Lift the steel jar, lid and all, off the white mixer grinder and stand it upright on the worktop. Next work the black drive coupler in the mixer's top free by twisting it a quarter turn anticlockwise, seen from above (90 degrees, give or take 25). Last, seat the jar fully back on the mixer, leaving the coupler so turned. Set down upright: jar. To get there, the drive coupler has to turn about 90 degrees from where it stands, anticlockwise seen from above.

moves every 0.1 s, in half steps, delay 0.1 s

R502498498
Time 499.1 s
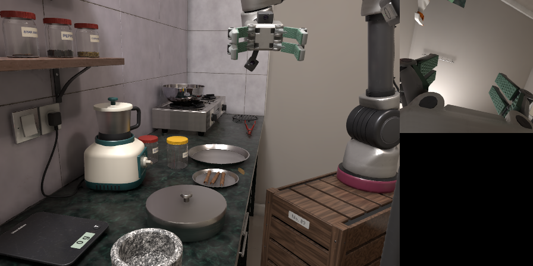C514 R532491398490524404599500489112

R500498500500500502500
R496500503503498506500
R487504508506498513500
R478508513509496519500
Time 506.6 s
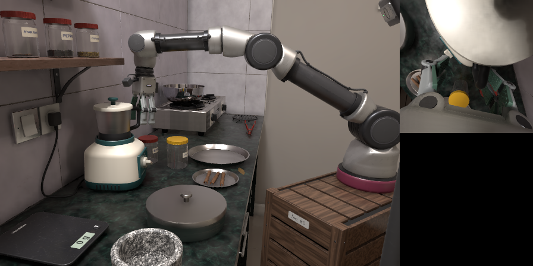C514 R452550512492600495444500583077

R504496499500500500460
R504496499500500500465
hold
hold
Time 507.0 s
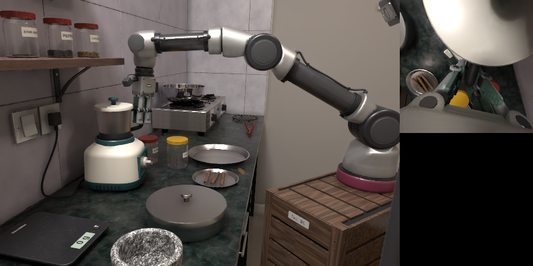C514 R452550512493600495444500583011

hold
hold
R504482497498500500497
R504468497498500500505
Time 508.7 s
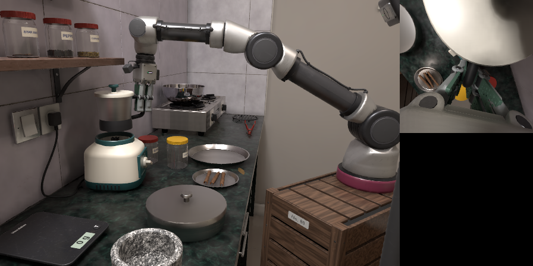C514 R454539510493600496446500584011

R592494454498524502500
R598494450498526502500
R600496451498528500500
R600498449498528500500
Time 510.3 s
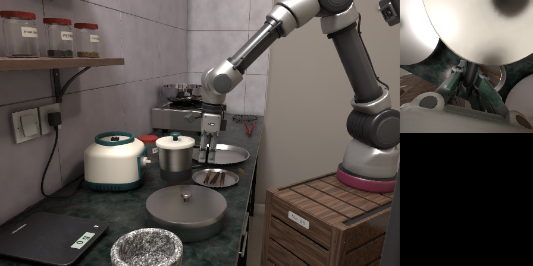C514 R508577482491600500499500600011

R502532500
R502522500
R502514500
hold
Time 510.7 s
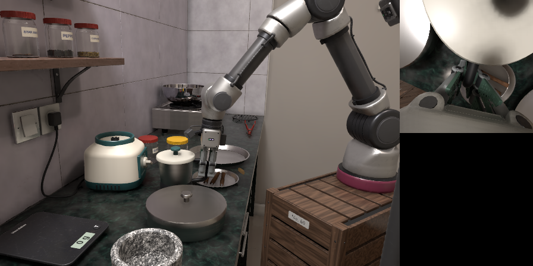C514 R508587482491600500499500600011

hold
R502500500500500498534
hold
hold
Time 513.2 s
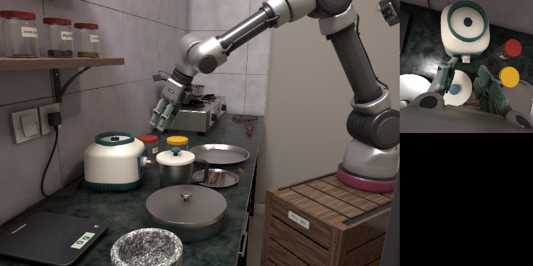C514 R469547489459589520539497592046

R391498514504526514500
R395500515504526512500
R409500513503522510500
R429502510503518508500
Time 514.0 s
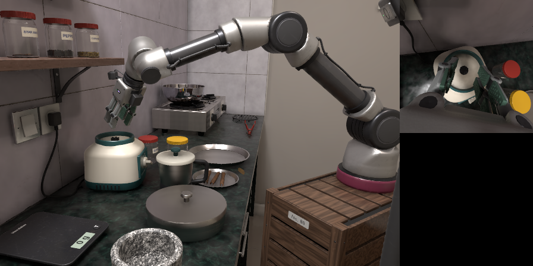C514 R436547494457583536564500577046

hold
hold
hold
R495512505
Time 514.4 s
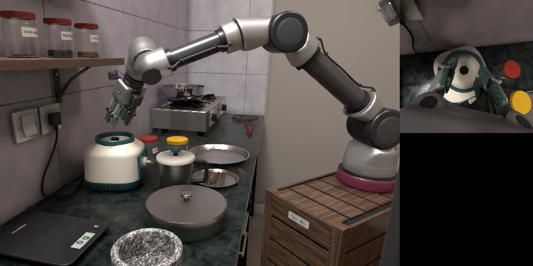C514 R436547494457583536564500577046

R485526510
R480538515
R480540517
R484534514
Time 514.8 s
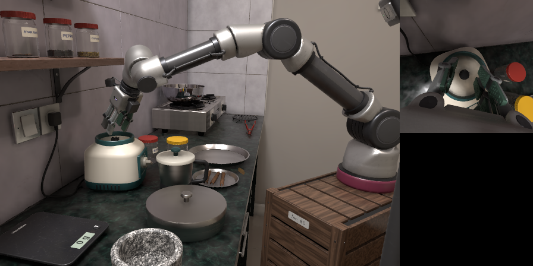C514 R432554496457583536564500577046

R489522510
R497506505
R500500502
hold
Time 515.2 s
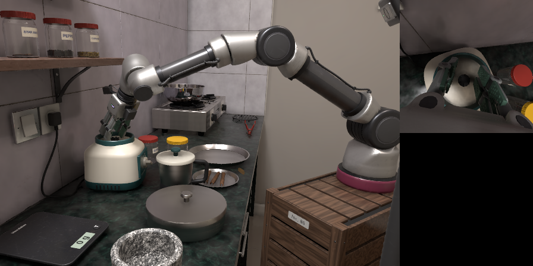C514 R430558498457583536564500577046

R504496499500500500460
R504496499500500500460
R504496499500500502460
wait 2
R502496500
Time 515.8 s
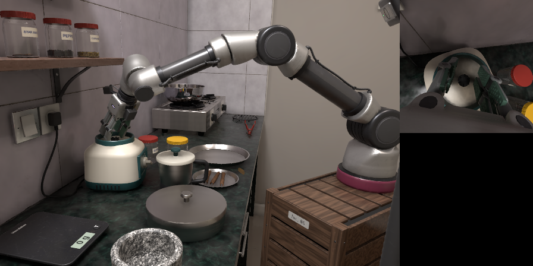C514 R430558498456583536564501577046

hold
R502496500500500500460
R502496498500500500473
hold
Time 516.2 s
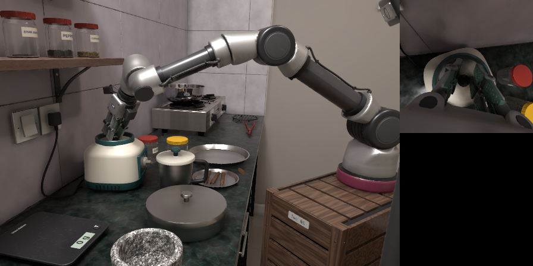C514 R430558499457583536564500577027

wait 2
R502496498500492500500
R502496498500482500500
R502496498500472500500
R501496496500466500500
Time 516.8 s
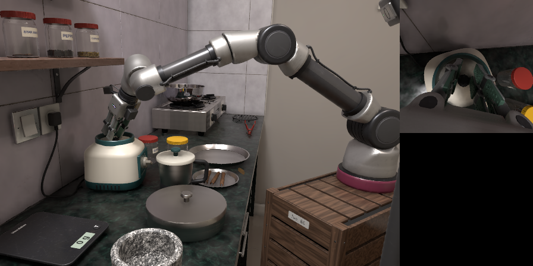C514 R430559499454583533559500581027

R501496496500464500500
R501496496500462500500
R501496496500462500500
R501494496500462502500
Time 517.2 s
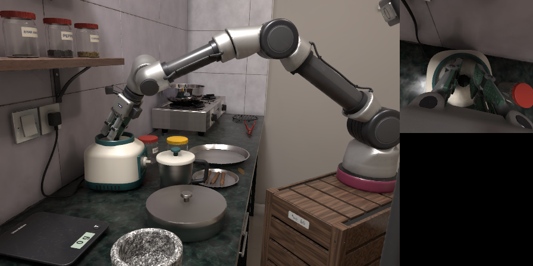C514 R429559498448583520535500594027

R501494496500462502500
R501494496500464500500
R501494496500464500500
R501494496500462500500
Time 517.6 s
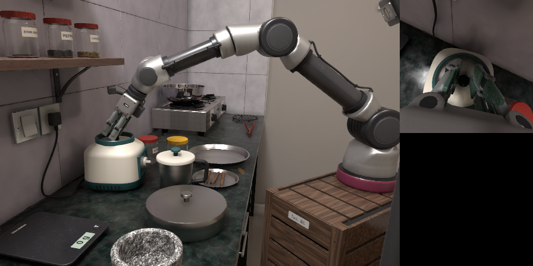C514 R429559497444583504507500600027

R501494496500462502500
R503494495500462502500
R503494495500462500500
R501494496500462500500
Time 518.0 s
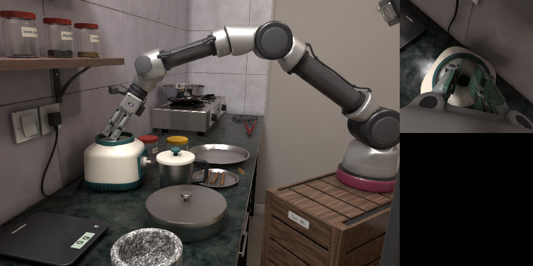C514 R429559497445583488478500598027

R503494495500462500500
R503494495500462502500
R503494495500462502500
R503494495500464502500
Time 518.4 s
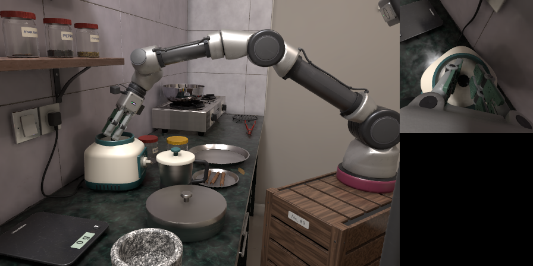C514 R430559496451583473451500587027

R501494496500464502500
R501494496500466502500
R502494498498472502500
R502494498498480502500
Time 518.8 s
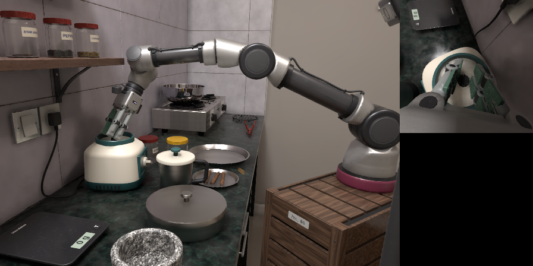C514 R430559496461583461429500571027

hold
hold
hold
R500494498500500500519
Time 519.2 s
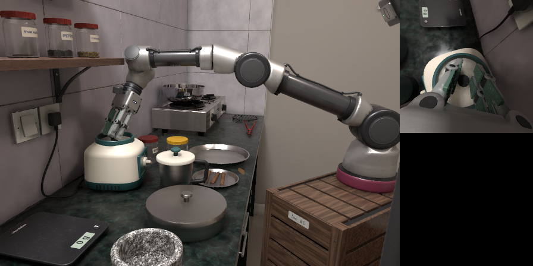C514 R430559496464583457423500564027

hold
hold
hold
hold
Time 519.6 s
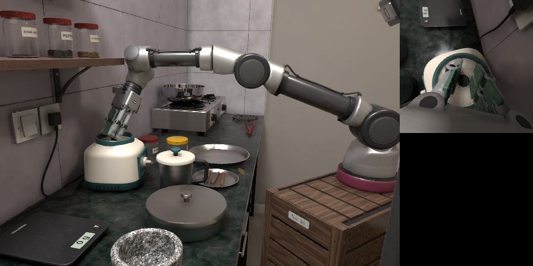C514 R430559496464583457423500564030

R504496499
hold
hold
R512478510
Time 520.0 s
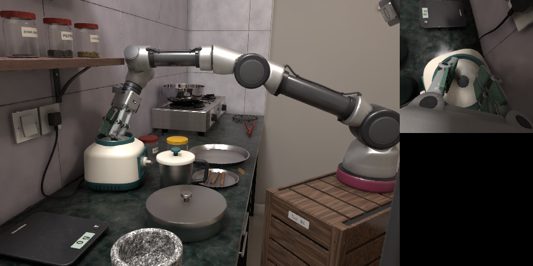C514 R430558496464583457423500564046

R523458519500502500538
R542440526502506500500
R560436524502510498500
R582454506503520493500
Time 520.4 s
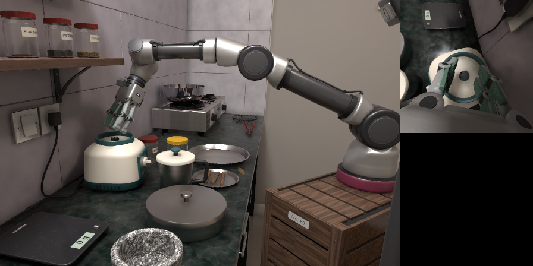C514 R434551499463583458424500565046

R599480488505528491500
R608492476505532491500
R610496476505534489500
R607500474506534489500
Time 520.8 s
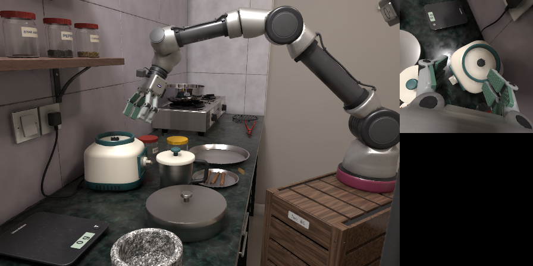C514 R454546498460585467438501578084

R607502474506532489500
R607506474505532489500
R605514475505532489500
R604522475505530489500
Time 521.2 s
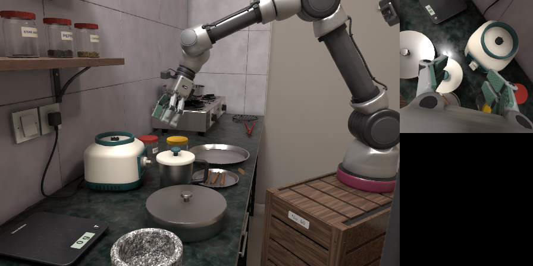C514 R477546492459589480460502592084

R602530475505528489500
R598540476505528489500
R592548477505526491500
R586556480503522493500
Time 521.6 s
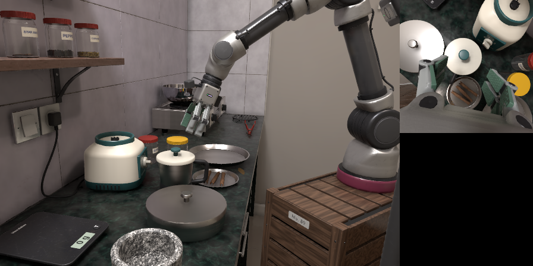C514 R498553487461592491482502598084

R578558483503520493500
R562550485501516494500
R545536488501510496500
R523518495
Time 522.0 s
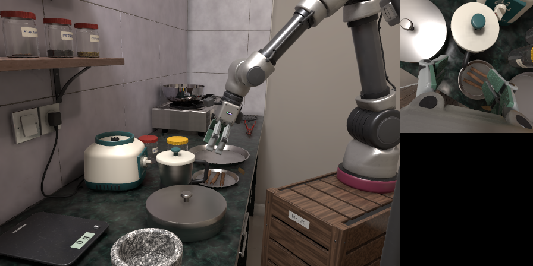C514 R514566483465594498496500600084

R508504499500502500500
R502498498
hold
hold
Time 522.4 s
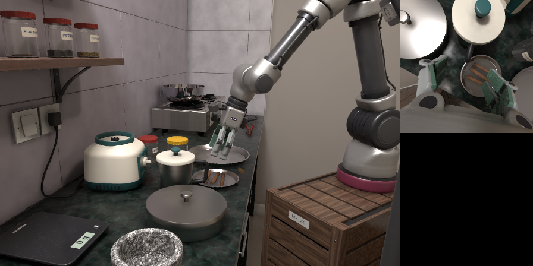C514 R517569482465594500499500600084

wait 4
R500498500
hold
hold
hold
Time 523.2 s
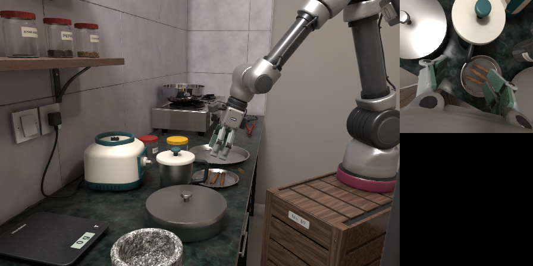C514 R517569482465594499499500600084

R496508499501500494460
R488520498500498486460
R480536499501496478460
R475546497502496473500
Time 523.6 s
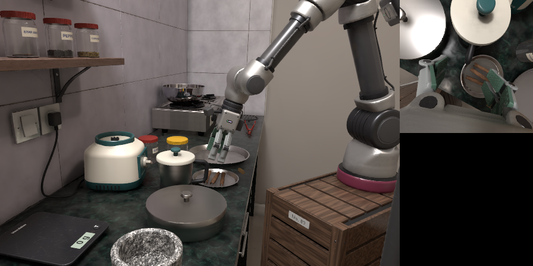C514 R515572482472596499498500600084

R473552498502496473460
R475552497501498478474
R482546499500500486500
R490534497
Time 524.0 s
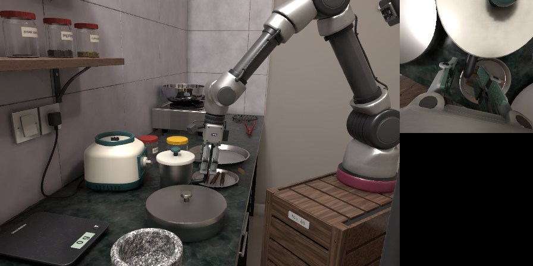C514 R509584482490600500496500600044

R498516498
hold
hold
R502496500500500500472
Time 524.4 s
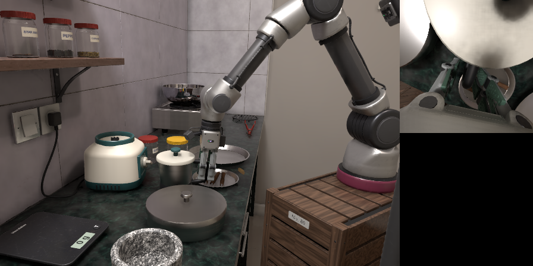C514 R508588482491600500496500600038

hold
hold
R502496500500500502497
hold
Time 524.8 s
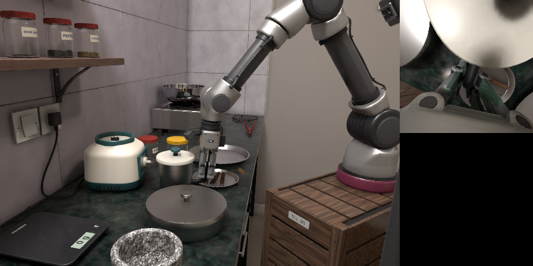C514 R508588482492600500496500600011

hold
hold
hold
hold
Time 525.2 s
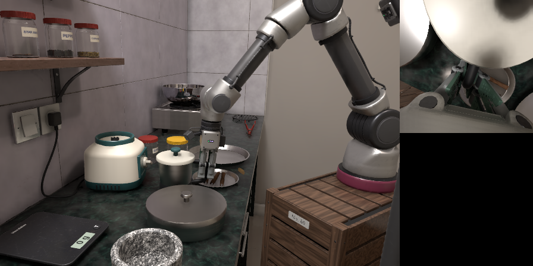C514 R508588482492600500496500600011

hold
hold
R502492498
hold
hold
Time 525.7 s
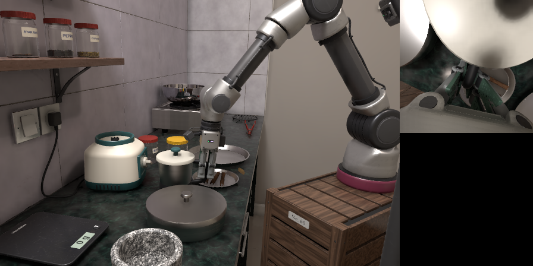C514 R508588482492600500496500600011

hold
R502482500
R502466500
R502454500
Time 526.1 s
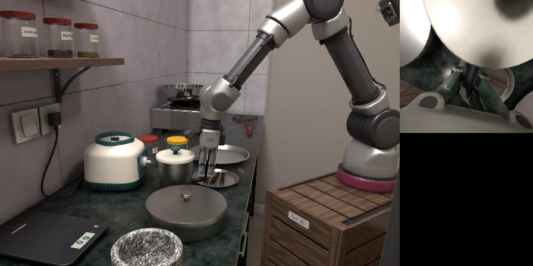C514 R508586482492600500496500600011

R502448500
R502456500
R502468500
R502482500
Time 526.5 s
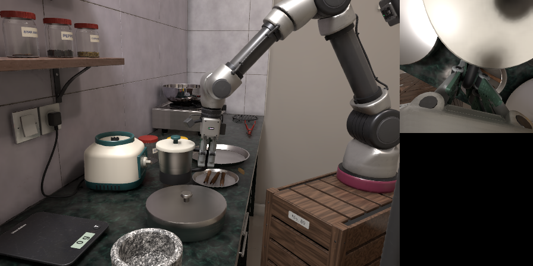C514 R508577482492600500496500600011

hold
hold
R502494498
hold
hold
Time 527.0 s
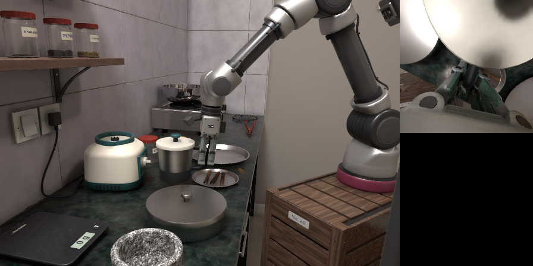C514 R508576482492600500496500600011

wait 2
R502474498499498504500
R502450498
R502424500501500504500
R502408500
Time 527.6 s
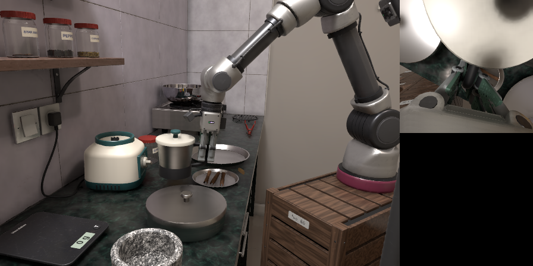C514 R508572482491600499495500600011

R500396500
R494394503498498502500
R479398509498494502500
R458408520500488502500
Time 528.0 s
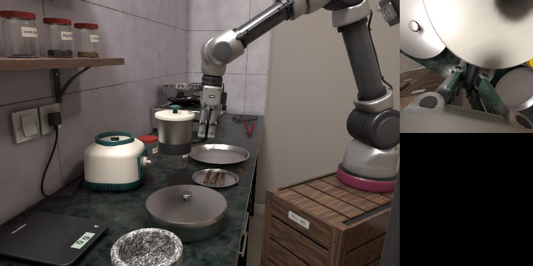C514 R507551482491600500495500600011

R436434533501482504500
R419462542501476504500
R410482545500474502500
R408494546501476504500
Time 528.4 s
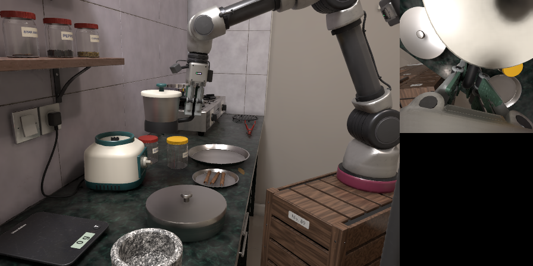C514 R494537489491600498481500598011

R410500547501476504500
R410498547501474504500
R410498547501474504500
R410498547501476506500
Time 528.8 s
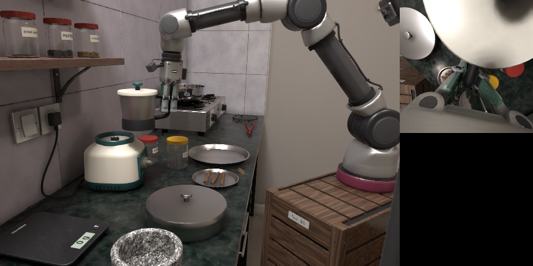C514 R474537500493600497462500593011

R413504545499476506500
R423512539499478504500
R449526525501486504500
R477534511
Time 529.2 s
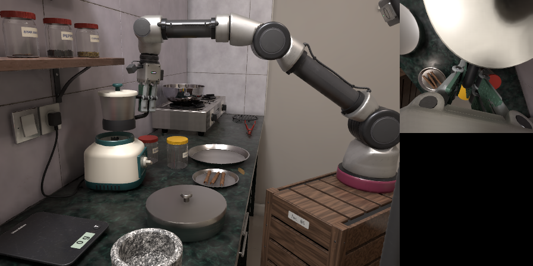C514 R455540510493600495446500584011

R494526503
R500520500499500504500
R502516500
R502516500
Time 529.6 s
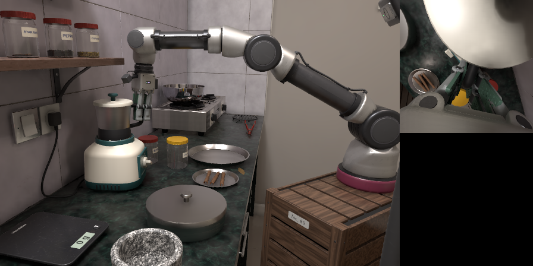C514 R452548511493600496444500583011

R504506497
hold
R502496498
hold
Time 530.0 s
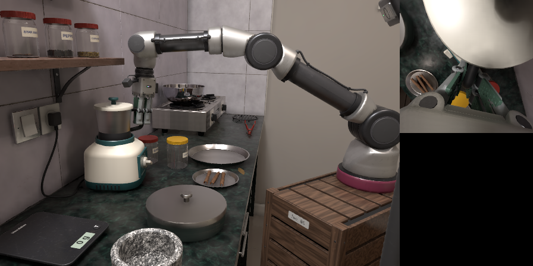C514 R452551511492600496444499583011

R502498500498500500534
hold
R504498499500500500500
hold
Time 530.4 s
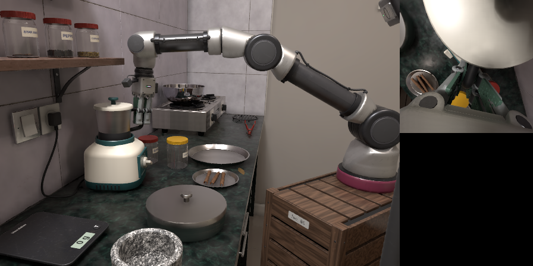C514 R452551511493600495444500583011

hold
R502498500
hold
hold
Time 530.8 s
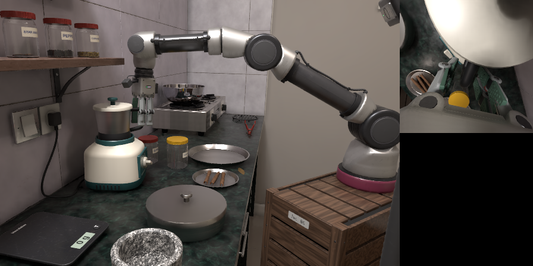C514 R452551511493600496444500583046

R506494499498500502500
R515478506497500507500
R529456516494500511540
R544436528488500516540
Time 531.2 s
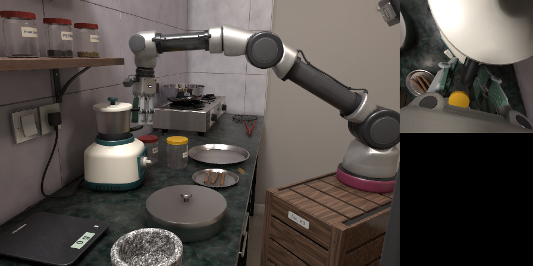C514 R453550512491599494444500583046

R556424536486500518540
R560422540486500518540
R560430538488500516540
R549446531492500513540
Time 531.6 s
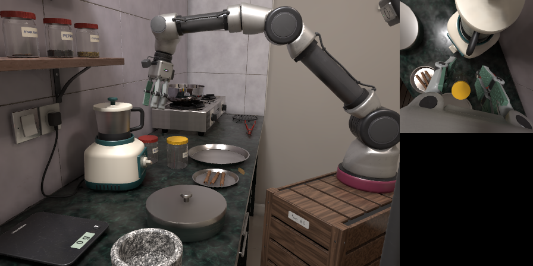C514 R464535519478596485444500583064

R535462521495500509526
R518480510
hold
hold
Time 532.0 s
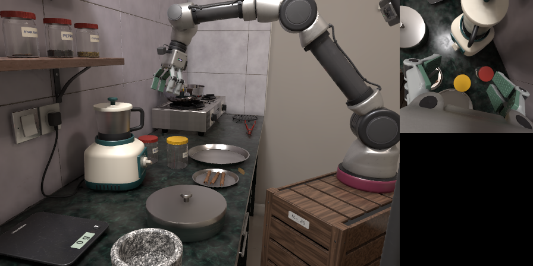C514 R471527524471594481444499583112

hold
R504496499
hold
hold
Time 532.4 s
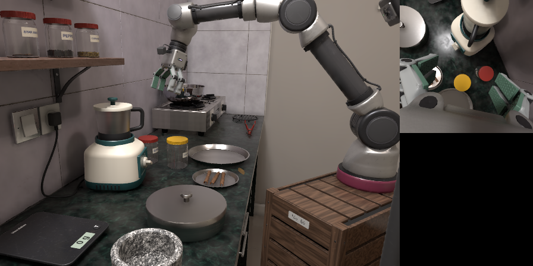C514 R471527524472594481444500583112

hold
hold
hold
hold
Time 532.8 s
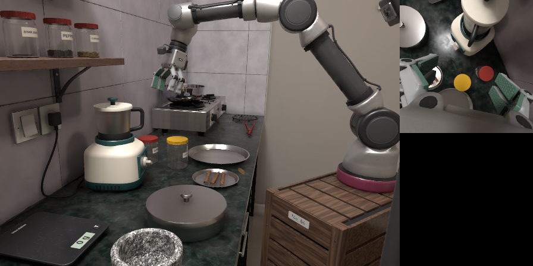C514 R471527524472594481444500583112

done
